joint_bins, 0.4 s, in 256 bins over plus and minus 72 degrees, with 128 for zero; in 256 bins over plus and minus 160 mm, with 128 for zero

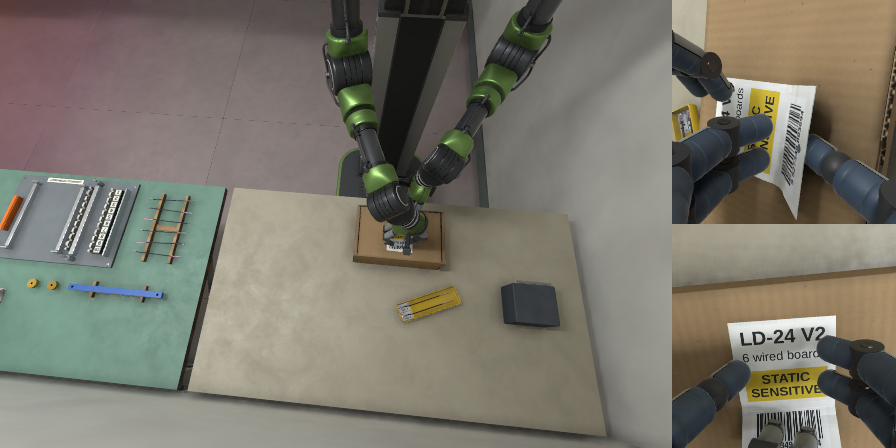R joints -20 10 77 39 -73 102, 506 -1 116, 5 0 -100, -1 -100 0, 40, tips 0 -29 145, 12 28 147, -12 28 146. L joints -29 -6 93 13 -87 20, 439 2 107, 54 -25 -80, -83 -1 -56, 15, tips 0 17 145, 12 -15 146, -12 -16 147. Torso joints 798. Base. Camera 803 -155 995, -35 -4 -94, -9 100 -1

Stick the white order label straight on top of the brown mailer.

128 128 123 129 132 125 81 128 128 128 128 128 128 128 128 128 128 128 128 128 128 128 32 128 128 128 128 128 128 128 128 128 128 128 128 128
